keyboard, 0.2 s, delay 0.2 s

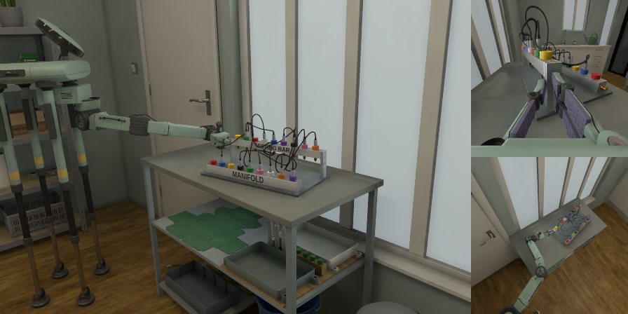R -38 432 1721, 47 4 -88, -88 0 -47, 13. Base. Camera 1313, -1 27 96, 100 4 0

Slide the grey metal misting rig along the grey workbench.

> x2
